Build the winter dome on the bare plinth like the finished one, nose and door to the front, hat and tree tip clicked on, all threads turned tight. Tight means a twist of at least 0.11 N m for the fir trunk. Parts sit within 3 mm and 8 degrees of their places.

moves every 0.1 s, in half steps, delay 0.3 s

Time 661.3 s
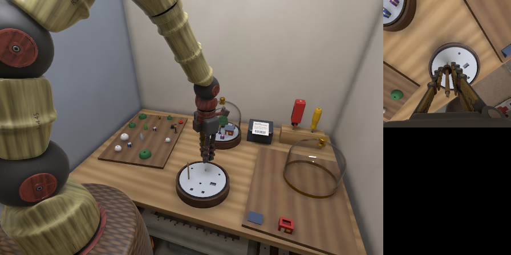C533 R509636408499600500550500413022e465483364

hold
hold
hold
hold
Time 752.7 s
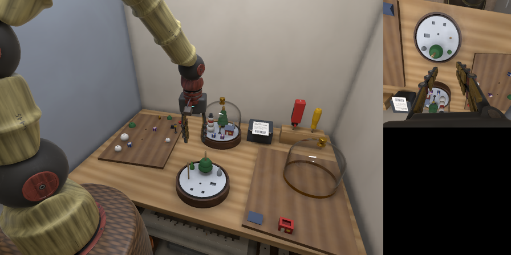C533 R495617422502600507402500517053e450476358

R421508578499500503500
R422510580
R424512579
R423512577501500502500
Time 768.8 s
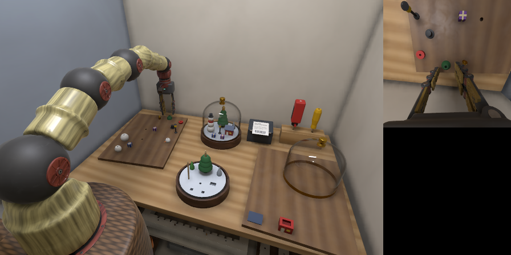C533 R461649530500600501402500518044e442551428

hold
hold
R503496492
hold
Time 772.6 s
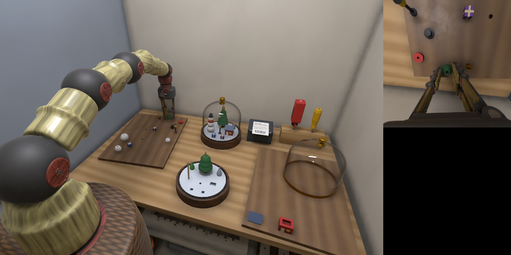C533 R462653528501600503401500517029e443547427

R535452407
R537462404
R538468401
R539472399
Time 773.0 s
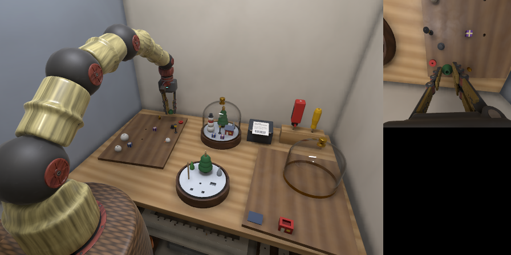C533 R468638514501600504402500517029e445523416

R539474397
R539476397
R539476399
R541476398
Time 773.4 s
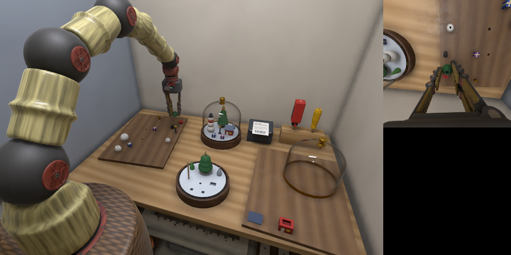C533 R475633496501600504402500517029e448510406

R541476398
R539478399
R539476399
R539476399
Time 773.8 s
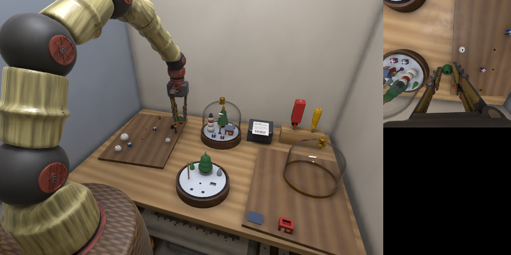C533 R484628471500600503402500517029e452495389

R539476399
R539478399
R539476399
R539476399
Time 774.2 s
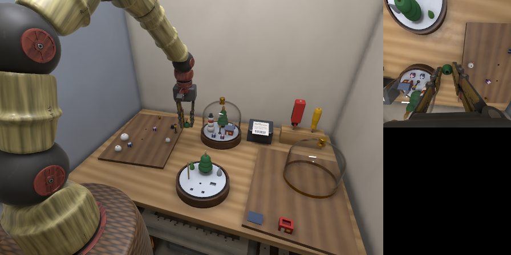C533 R493624450500600503402500517029e454486376

R539476399
R538476399
R536480405
R533488413499500498500
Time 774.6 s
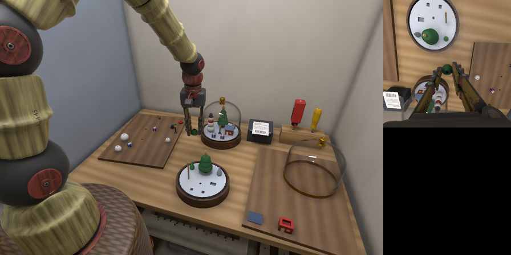C533 R500620431500600503402500517029e454481366

R522506442
R510520474
R504518494
hold
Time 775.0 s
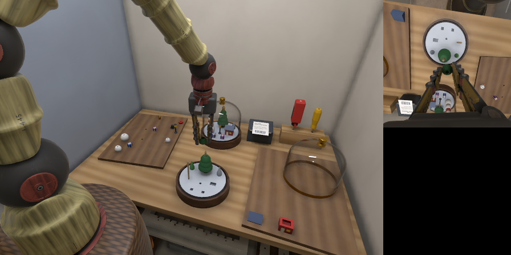C533 R508617411501600504402500517029e454476354

R497496499500500500500
hold
hold
hold
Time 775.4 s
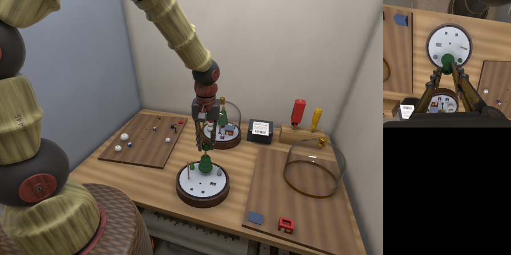C533 R510620408501600503402501517029e456477354

hold
hold
hold
R499504498
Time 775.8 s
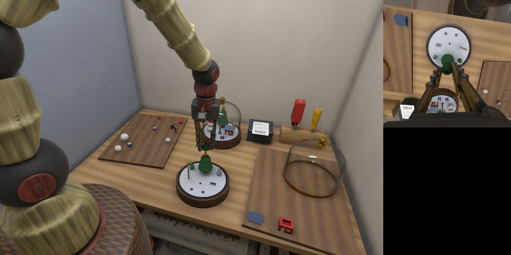C533 R510620407501600503402500517029e456477354

R497510499
R497514499
R497514499500500500500
R499512498
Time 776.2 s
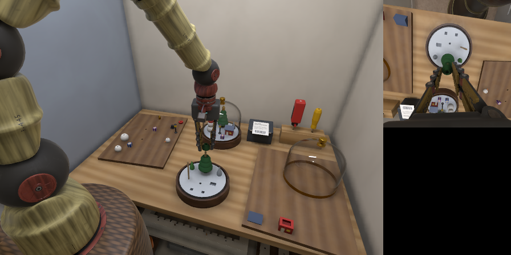C533 R510621407501600503402500517029e457477354

R499512498
R497512497
R497514497
R497520497
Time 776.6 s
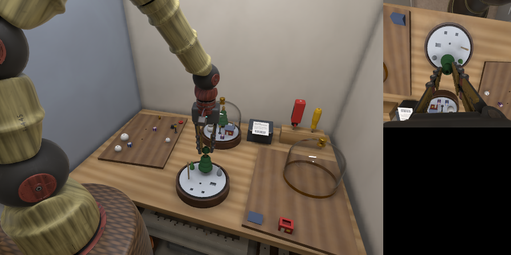C533 R510624408501600503402500517029e458479356

R497526497
R497530497
R497528499
R497520497
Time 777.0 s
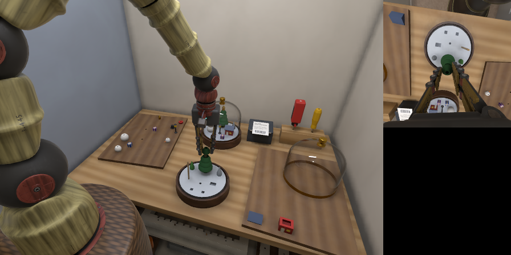C533 R510626408501600503401500517029e459480357

Re504512505
hold
hold
R497500497
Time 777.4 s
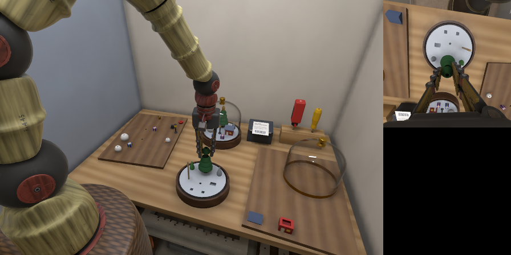C533 R510629408501600503402500517028e460481358

R497490497
R497482497
R498474496
hold
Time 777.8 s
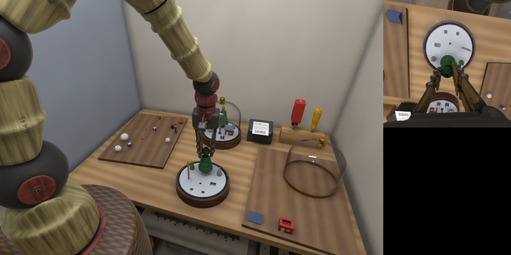C533 R510629408501600503402500517028e460482357

R497492499
hold
hold
hold
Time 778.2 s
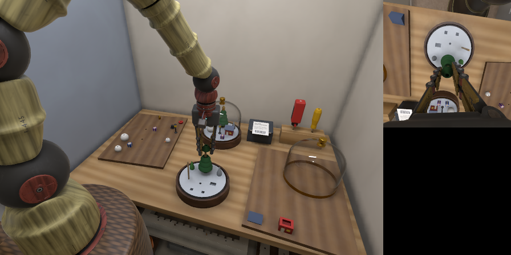C533 R510626407501600503402500517028e458480356

hold
R497496497
R496496500
hold
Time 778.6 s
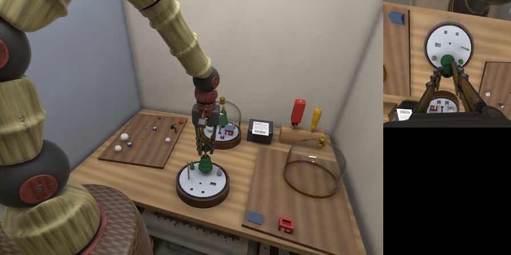C533 R510626408501600503402500517028e458480356

hold
hold
hold
hold
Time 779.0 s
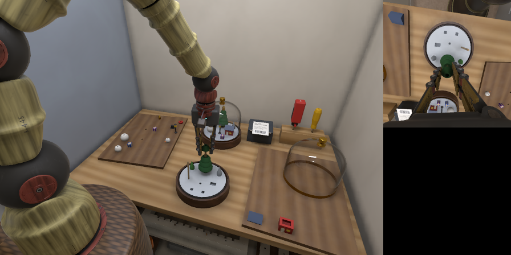C533 R509626408501600503402500517028e458480356

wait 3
R497504497
R496510495501500497500
R497512497
R497512499
R497512499
R497514499
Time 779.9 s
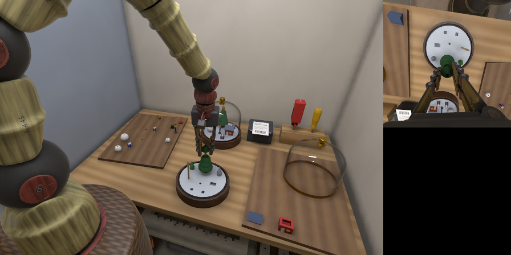C533 R509628407501600503402501517028e459481357

R497514497
R498514496
R498512496
R497516497
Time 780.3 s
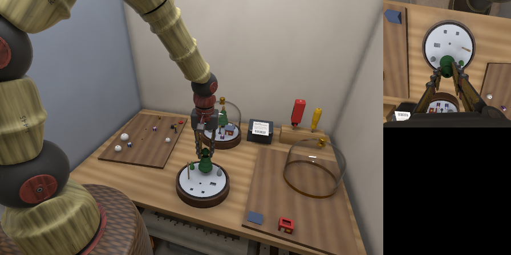C533 R509630408502600503402501517028e460482358

R497516497
hold
hold
R497506497
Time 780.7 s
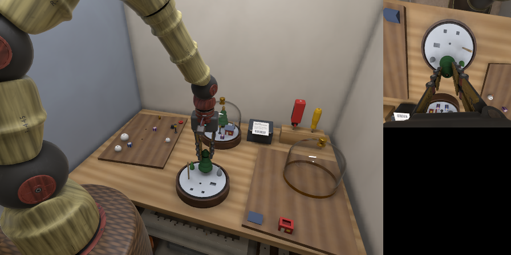C533 R509632408502600504402501517028e461483359

R497496497
R498484496
R498472496
R497466497
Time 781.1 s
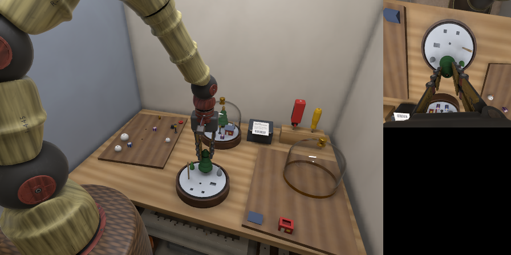C533 R509632408502600503402501517028e460483359

R497470497
R497482499
hold
hold
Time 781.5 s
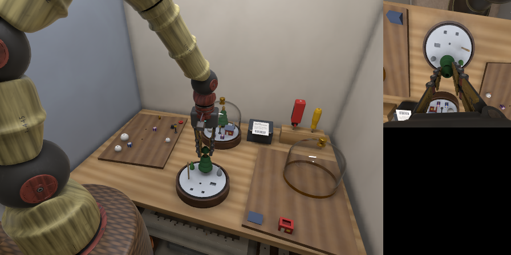C533 R509627407502600503402501517028e458480356

R499496498
hold
hold
hold
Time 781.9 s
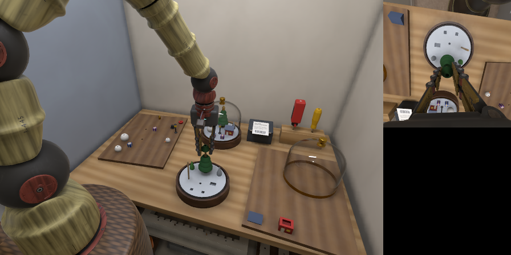C533 R509626408502600503402501517028e458480356

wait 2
R497504499
R497510499
R499514498
R500512500
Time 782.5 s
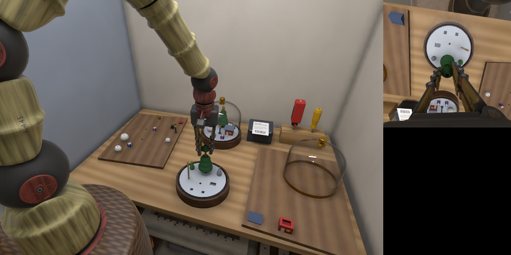C533 R509626407502600503402501517028e458480356

R497512499
R497512499
R497514497
R497512497
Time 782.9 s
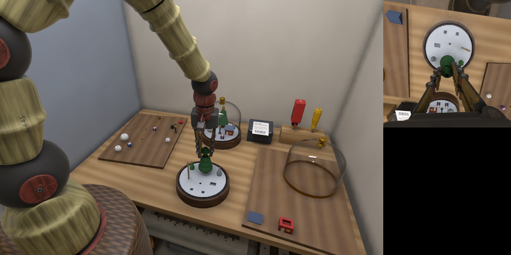C533 R509629408502600503402501517028e459482358

R497512499
R497518497
hold
hold
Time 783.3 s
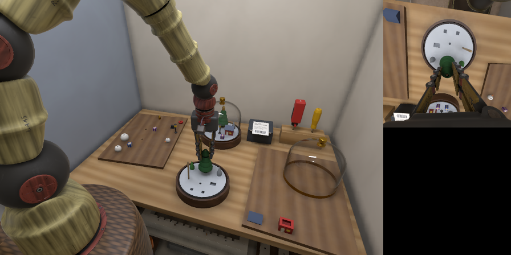C533 R509632408502600503402501517028e461483359

R497508497
R498496496
R498484496500500500500
R497472497
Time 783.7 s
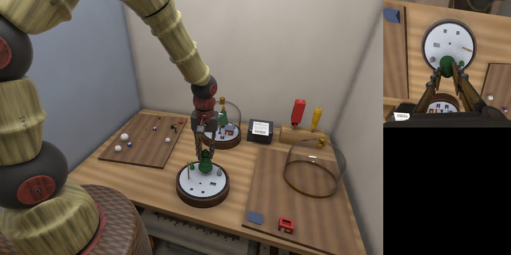C533 R509632408502600503402501517028e461483359

R497466497
R497470497
R499482498
hold
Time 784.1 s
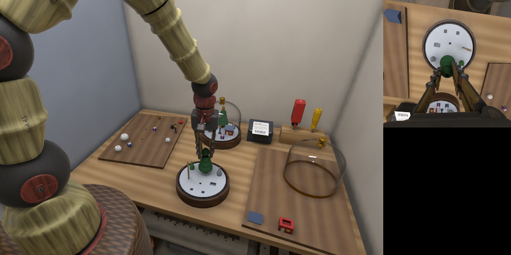C533 R509629408502600503402501517028e458481357

hold
hold
hold
hold
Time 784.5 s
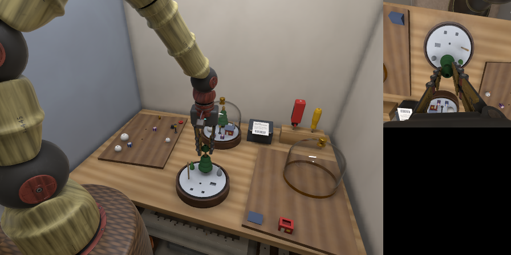C533 R509626408502600503402501517028e458480356

R497496499
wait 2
R497504499
R497510499
R497512499
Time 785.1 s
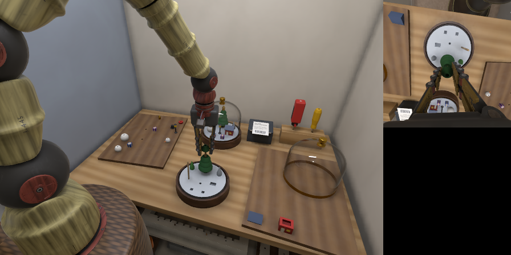C533 R509626408502600503402501517028e458480356

R499512498
R499512498
R497512499
R497512499
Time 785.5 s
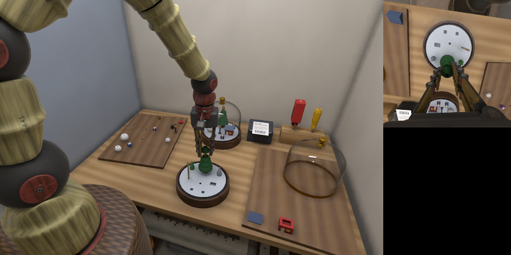C533 R509628408502600503402501517028e459481357

R497514497
R497512497
R497516497
R497518497
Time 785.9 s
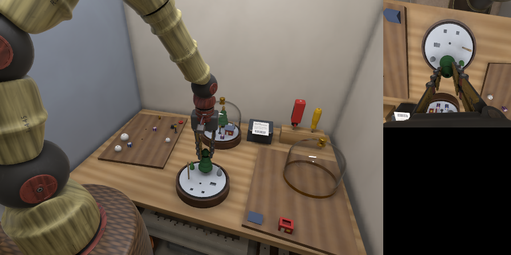C533 R509631408502600503402501517028e460483358

hold
hold
R497506497
R497496497
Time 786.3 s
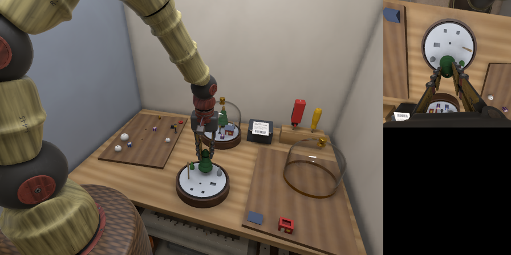C533 R509632408502600503402502517028e461483359

R497484497
R497472497
R497466497
R497468497
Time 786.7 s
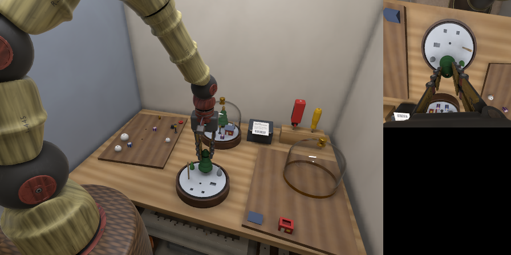C533 R509632408502600503402501517028e460482358

hold
R500492500
hold
hold
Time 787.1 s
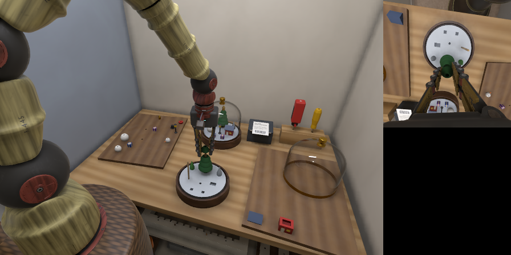C533 R509626408502600503402501517028e458480356

hold
hold
hold
hold
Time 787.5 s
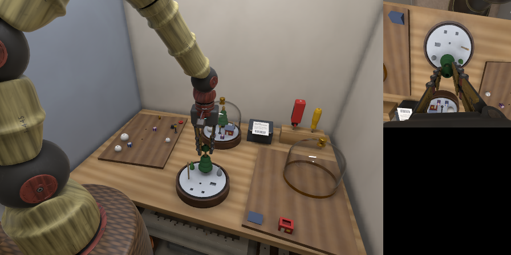C533 R509626408502600503402501517028e458480356

hold
R497504499
R498510496
R498514496
R499514498
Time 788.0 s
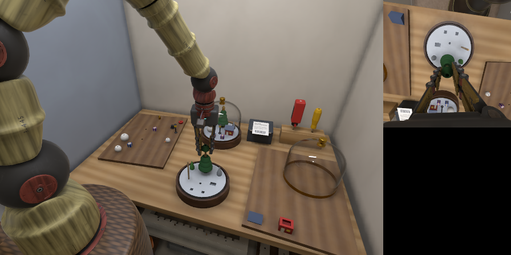C533 R509626408502600503402501517028e458480356

R497514499
R497514499
hold
R497500497
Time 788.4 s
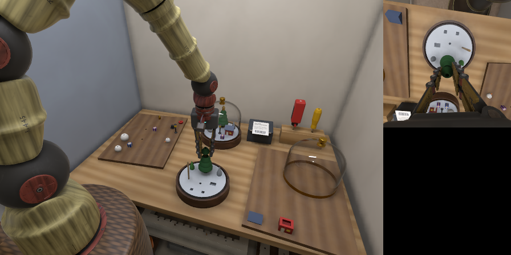C533 R509630408502600503402501517028e459481357

hold
hold
R497496499500500500510
R497496499500500500506
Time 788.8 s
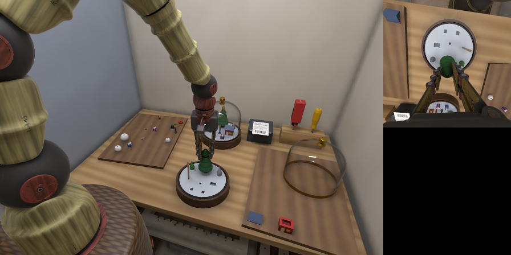C533 R509631408502600503402501517028e460482358

hold
hold
hold
hold
hold
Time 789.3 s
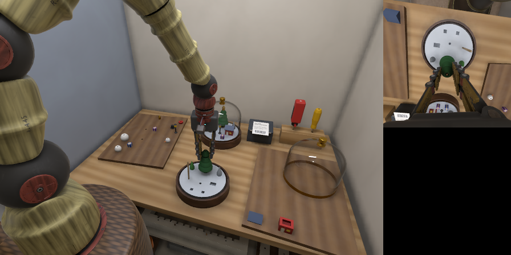C533 R509631408502600503402501517036e460482358

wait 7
R499498498500500500504
hold
hold
hold
hold
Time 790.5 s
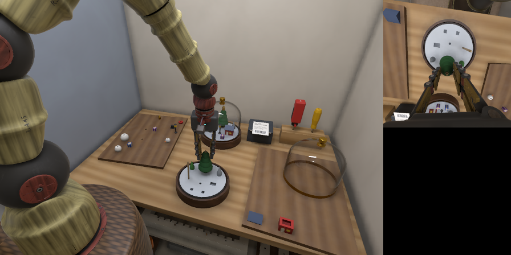C533 R509631408502600503402501517034e460483358

hold
R497480499
R495462502
R488442521
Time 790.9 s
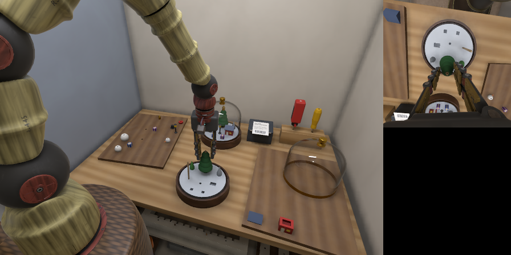C533 R509631408502600503402501517038e460483358

R475436542500500500491
R463446569
R454468587498500501500
R451488595
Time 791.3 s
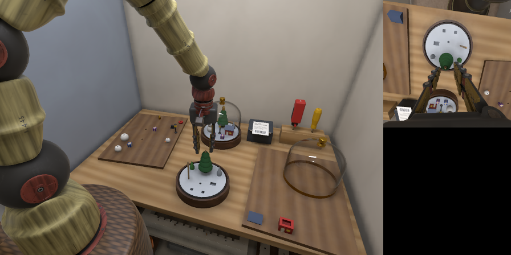C533 R507621412502600503402501517038e455478356

R451498595
R450506593
R449510591501500502500
R450510593
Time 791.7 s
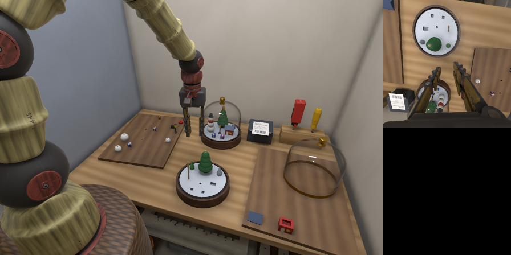C533 R498618429502600502402502518032e452479362

R451510595
R451512595
R450512593
R452512592
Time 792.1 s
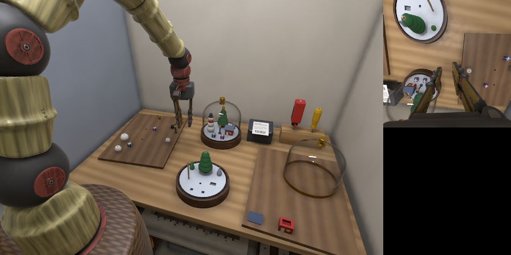C533 R487620450502600501402501518029e450484375

R452510592501500502500
R452512592
R453512594
R452512592
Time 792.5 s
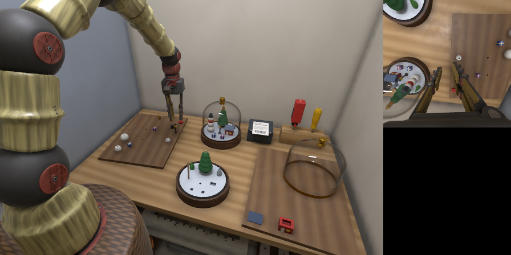C533 R475623473501600500402501518029e446494391

R453510594
R454510591
R454512591501500502500
R454516591
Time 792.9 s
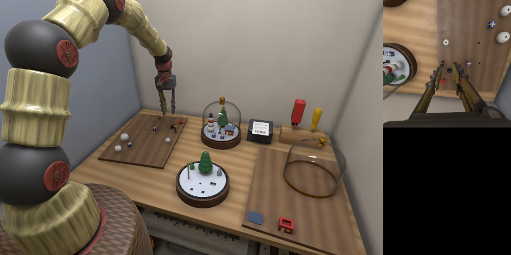C533 R465626494501600500402501518029e442506404

R454522591
R457532588
R460542580
R469560562
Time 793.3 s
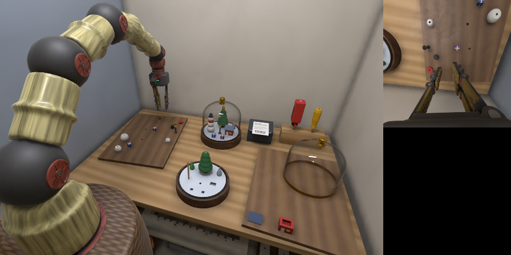C533 R454630514500600499402500518029e438522418

R478568543
R489560520
R497540503
R504516494
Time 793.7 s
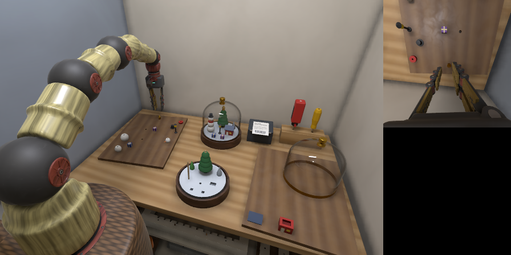C533 R447640528500600499402500518029e435540426

Re502544505
R502496495500500500500
hold
hold
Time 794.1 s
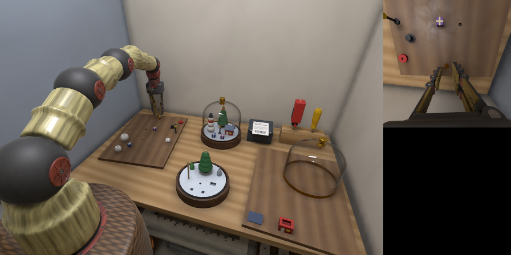C533 R446648530500600500402500518029e434550429

hold
hold
R503494492
R505494491
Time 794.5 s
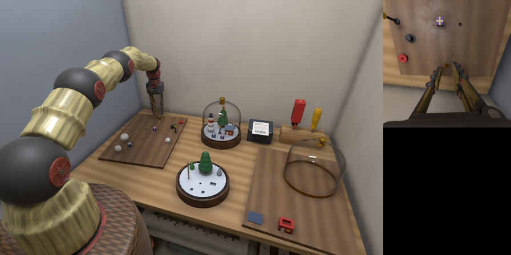C533 R446649530500600500402500518029e434552429

hold
hold
hold
hold
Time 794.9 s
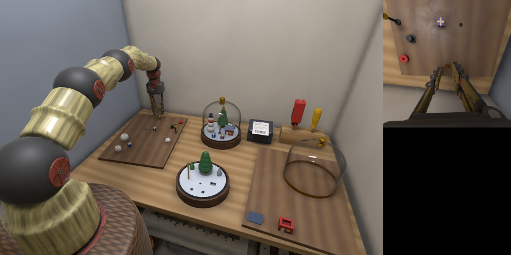C533 R447648530500600500402500518029e434551428

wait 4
R500506496
R500516496
R500528496
R500530496
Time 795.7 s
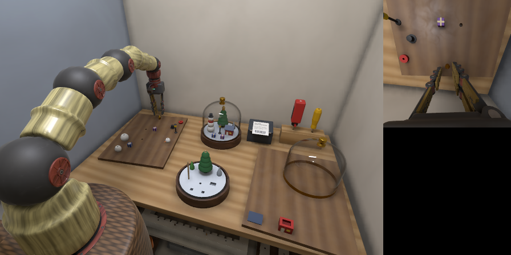C533 R447648530500600500402500518029e434551428

R501528493
R502516495
hold
R499498494
